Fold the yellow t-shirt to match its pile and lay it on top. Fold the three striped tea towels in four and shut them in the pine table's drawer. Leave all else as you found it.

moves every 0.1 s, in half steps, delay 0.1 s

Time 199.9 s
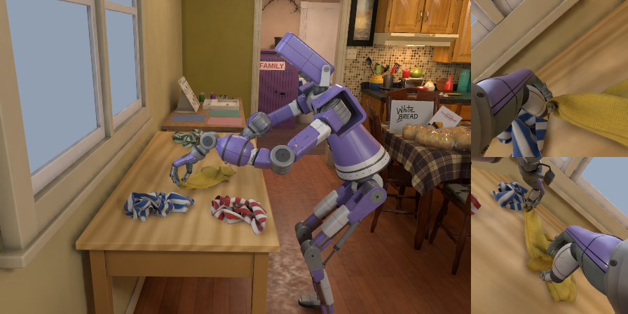C518 R500642673487599498402486484042t515519624i521575625m504575625r487576622e537617751 L448650629491600501599509494001t515458622i521442625m504443625r488447622e548618608

hold
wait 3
R494500494500506502500
R488502488500514504500
R484506480500522508500
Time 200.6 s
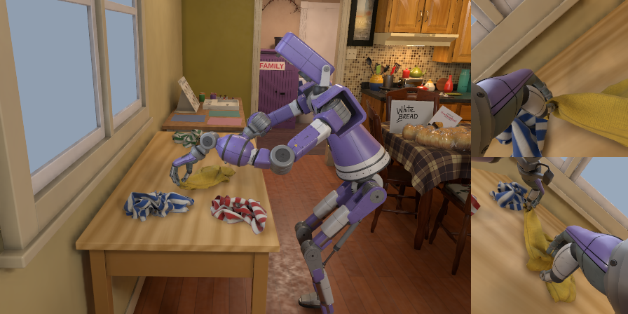C518 R499642673485599498402485487042t515519624i521575625m504575625r487576622e536618749 L448650629491600501599509493001t515458622i521442625m504443625r488447622e548618608

R480508478502526510500
R478512478502530510500
R478516478502530510500
R482520478502530510500
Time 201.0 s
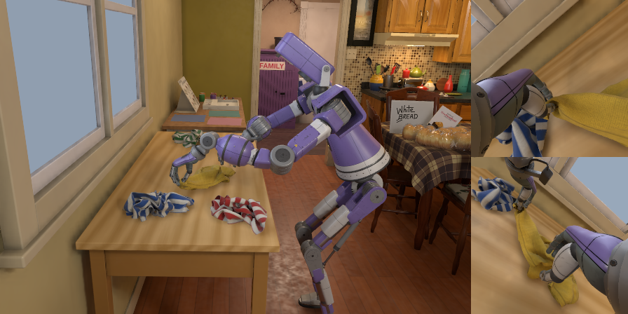C518 R495644668479598502402479506042t515519624i521575625m504575625r487576622e536619738 L448650629491600501599509493001t515458622i521442625m504443625r488447622e548618608

R484522478502530510500e505498446
R484524480500530510500e503490448
R482528482500530510500e501484448
R484532484502530510500e501484446
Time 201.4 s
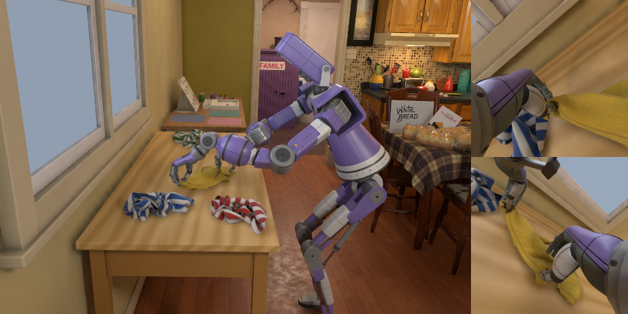C518 R491648664474596508407473526042t515519624i521575625m504575625r487576622e537617727 L448650629491600501599509493001t515458622i521442625m504443625r488447622e548618608

R488534484502530510500e505486442
R490540486504528512500e515498440
R490544488504526512500r500498500e525506442
R488536498504516508500t500505500i500497500m500499500r500494500
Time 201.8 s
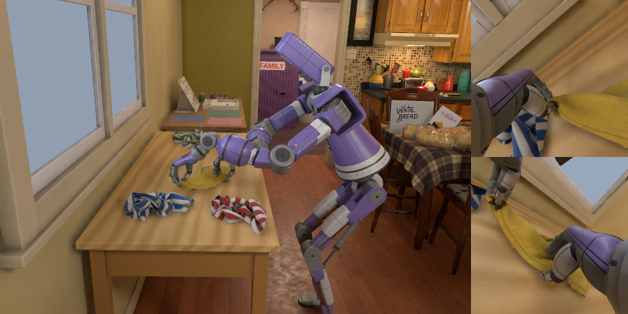C518 R488656662469594517417465544042t515519624i521575625m504575625r487576622e540616715 L448650629491600501599509493001t515458622i521442625m504443625r488447622e548618608

R486520508502508504500t500501500i500499500r500499500
R490510510t500505500i500497500m500498500r500495500
Rt500499500i500501500m500499500r500502500
Rm500501500
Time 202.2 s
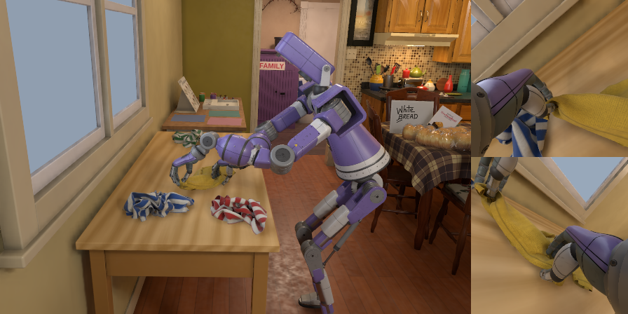C518 R486660663468593520421462548037t515522624i521573625m504574625r487572622e541617714 L448650629491600501599509493001t515458622i521442625m504443625r488447622e548618608

Rm500501500
hold
Rt500499500
Rt500503500i500496500m500496500r500497500
Rt500505500i500497500m500499500r500495500
Rt501512498i500494499m500497499r500495500
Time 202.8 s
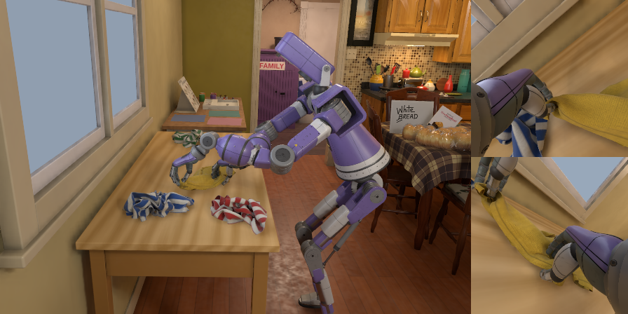C518 R486660663468593519421462548034t515523624i521572625m504572625r487572622e541617714 L448650629491600501599509493001t515458622i521442625m504443625r488447622e548618608

Rt501518496i500491498m500495499r500495500
Ri500491498
Ri500493499m500495500r500496500
Rt500505499i500495500m500496500r500496500
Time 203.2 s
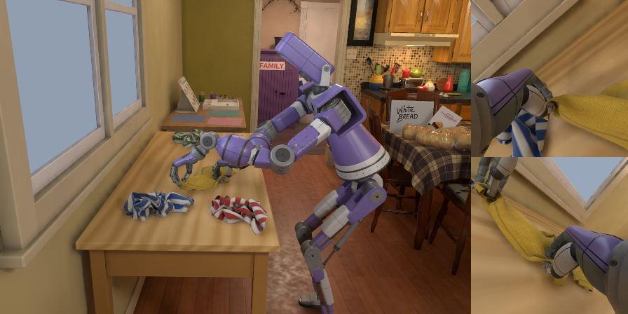C518 R486660663468593519421462548011t516539621i521562623m504567624r487567622e541617714 L448650629491600501599509493001t515458622i521442625m504443625r488447622e548618608

Rt500504499i500496499m500496499r500496500
Rt500504499i500496499m500496499r500496500
Rt500504499i499496499m500496499r500496500
Rm500497500
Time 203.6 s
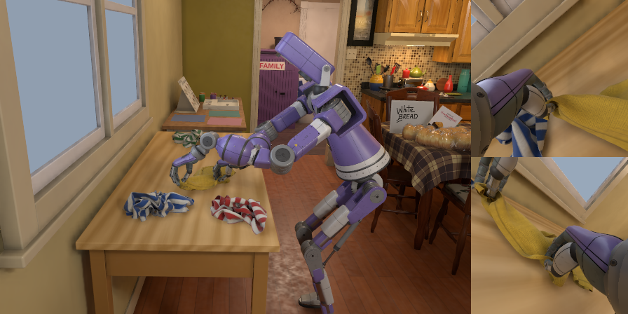C518 R486660663468593519421462548002t516543620i521558623m504563623r487562622e541617714 L448650629491600501599509493001t515458622i521442625m504443625r488447622e548618608

hold
Rt500504499i500497499m500498500r500498500
Ri500496499m500498500
hold
Rt500504499m500498500r500498499
Rt501505499i500495499
R500494504500498500500 L500496502
R500482510500494498500i500494499m500498500r500498500 L504488506
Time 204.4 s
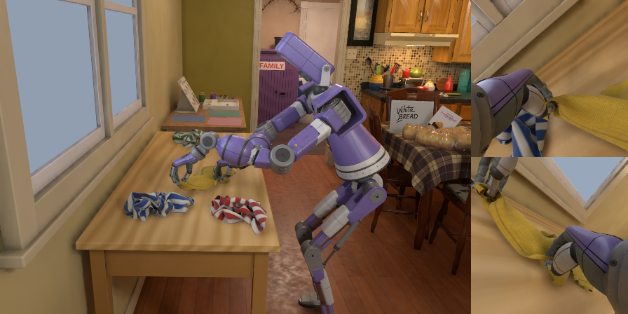C518 R486660663468593519421462548000t516544621i520558624m504559624r487558621e541617714 L448650629491600501599509493001t515458622i521442625m504443625r488447622e548618608

R500464522500488498500t500506498 L508474514500500502500
R500446532498484498500i500493498m500497499 L514462520500500504500
R500434540498480496500t500507497r500498500e463472576 L516450526500498506500
R500430542498478496500t500508497e459452580 L518446528500498506500
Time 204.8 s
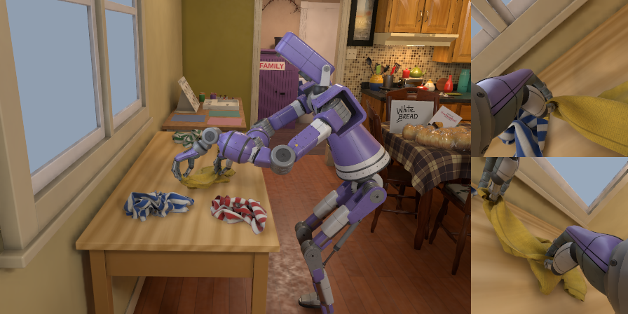C518 R486650668467593515415464539000t516543621i521558624m504557624r487556621e535614726 L450643632489599501599511493001t515458622i521442625m504443625r488447622e548618607

R499432544500478496500e467450578 L520444528500500506500
R499432548500480498500e477458574 L522444528500500506500
R497434548500482498500i500493498e485466572 L524444528500500506500
R495434550500482500500m500498500e489466570 L524444528500500508500
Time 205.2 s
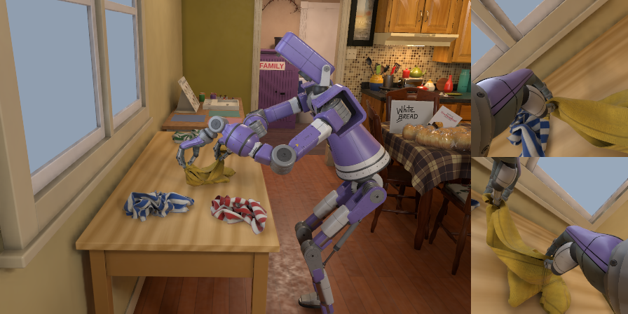C518 R486636678467594510410465526000t516544621i521558625m504557624r487555621e530605742 L455632638484599501598516493001t515458622i521442625m504443625r488448622e548617606

R493436550500484502500e493466570 L524442526502500508500
R493438552500484502500i499492497 L528442528502500508500i500510497
R491438552500484502500t500508497m500497499r500499500 L528440528500500508500
R489436552502482502500 L528438528500500508500
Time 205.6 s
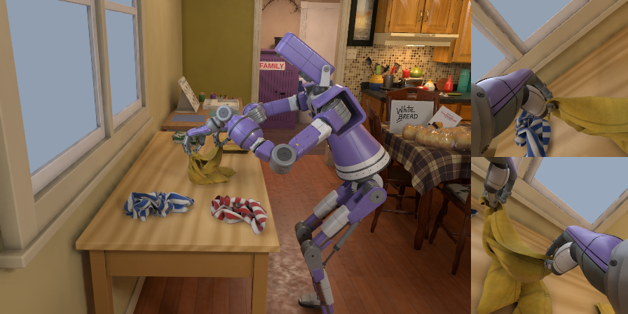C518 R484622688464593505408464515000t516544621i521558625m504557624r487555621e530599756 L460619644478597501597522494001t515459623i522443625m504443625r488448622e548616605

R491438550502482500500 L528440528500502508500
R489434550500484500500t501509497e513462566 L528440526502502508500t501488495
R491432548500484502500e515460562 L528436524502500508500
R492432542500484504500e517464556 L528436522500500508500
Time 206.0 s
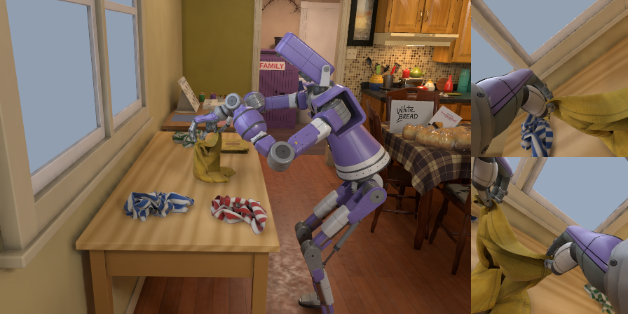C518 R483609698463593501407463504000t516544622i521558625m504556624r487554621e532591770 L465607649472596502596528493001t516459623i522443626m504443625r488448622e546613606

R494430540500486504500e517466550 L528434522500500510500
R494428538500490506500i500491497e517466544 L526432522502500512500
R496426536500494510500 L524430520502500514500
R496426534498496512500 L524430518500500514500
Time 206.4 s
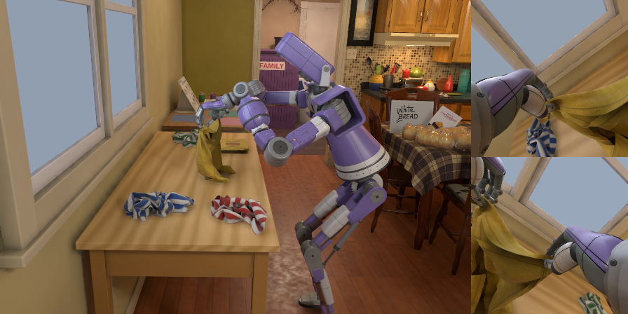C518 R481594706459591498409459496000t517544622i521558625m504556624r487554621e536584779 L470593654464593502593537494001t516459623i522443626m504443625r488448622e543609607

R496428532498496512500r500499500 L524430516500500514500t501488496m501504499
R496426530500496512500 L524428516502500514500
R498424528500496510500 L524430516502500514500
R498424528500496510500 L522428516502500514500i499511496m500505498r500501500
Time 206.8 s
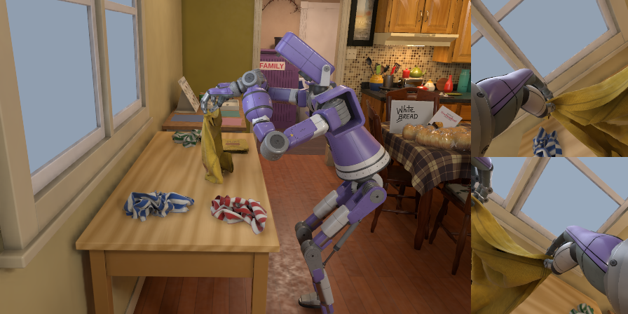C518 R480581711452588497412452494000t517544622i521558625m504556624r487553621e538581782 L474580657455589503589545494001t516458623i522443626m504442625r488448622e540605609

R496422526500496512500 L522428514500500514500t501487495e482460506
R496424524500496512500 L522428512500500514500
R498428520498498510500 L520432510500500514500
R500442516498498508500 L514444508502500512500
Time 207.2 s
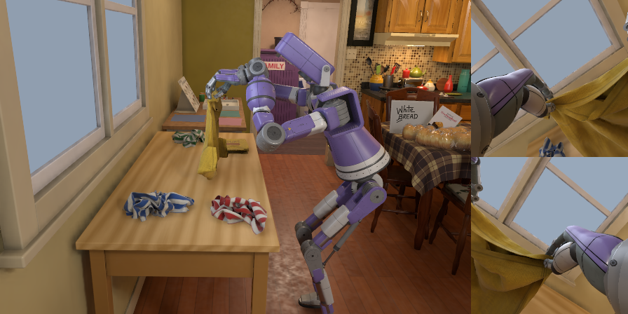C518 R479563717445584495417445492000t517544622i521558625m504556624r487553621e540574786 L479563660446584503584554494001t516458623i522442626m504443625r488448622e535595611

R498460510500498506500 L510462506
R498482504 L504484502
L500496500500500502500
hold
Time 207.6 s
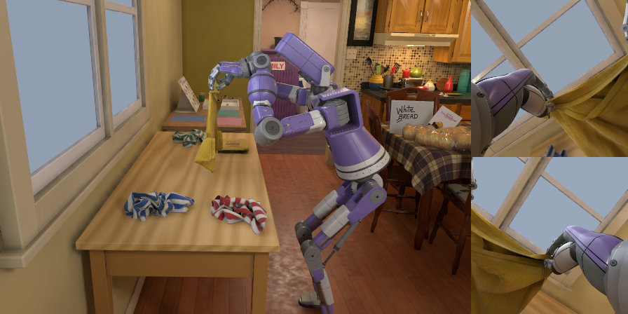C518 R479558718443582494418443491000t517544622i522558625m504556624r487553621e541572786 L480558661443582503582557495001t516458623i522442626m504443625r488448622e534592612

hold
hold
hold
hold
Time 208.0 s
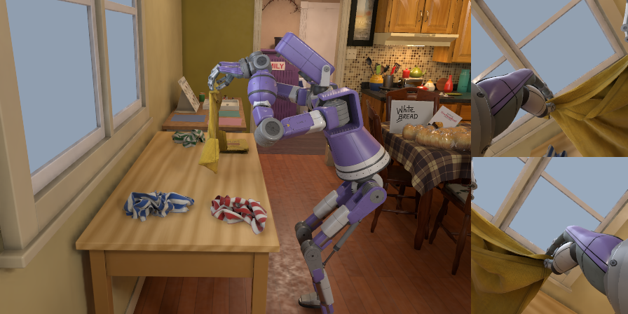C518 R479558718443582494418443492000t517544622i522558625m504556624r487553621e540572786 L480558661443582503582558495001t516458623i522442626m504443625r488448622e534592612

hold
hold
hold
hold
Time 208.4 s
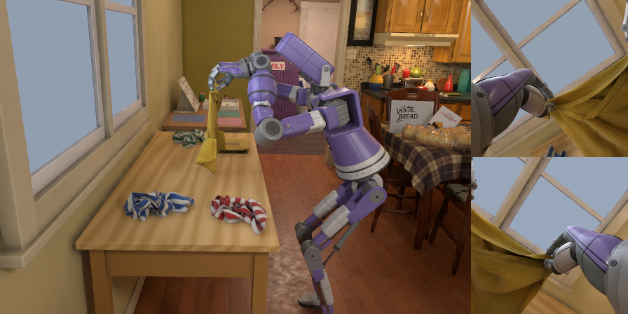C518 R479558718443582494418443492000t517544622i522558625m504556624r487553621e540572786 L480558661443582503582558495001t516458623i522442626m504443625r488448622e534592612

hold
R506500502 L506500498500500498500
R510500504500500498500 L512500498
R518498506 L518498496500500498500
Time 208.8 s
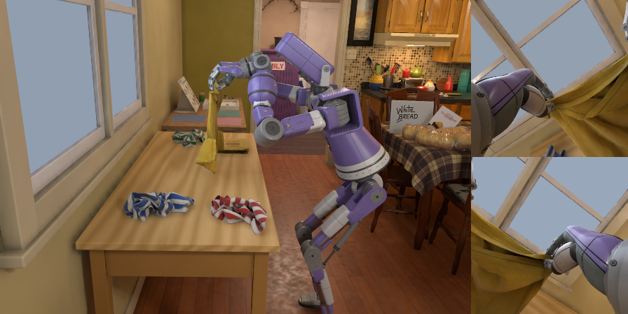C518 R480558718444582494418443492000t517544622i522558625m504556624r487553621e541572787 L481558660443582503582557495001t516458623i522442626m504443625r488448622e534592612

R522498508500502496500 L520498494500500496500
R524500510500502496500 L524498492500498496500e502488490
R524500510500502496500 L524498494500498496500e504484484
R526500510500502496500 L524500492500498496500e506482482
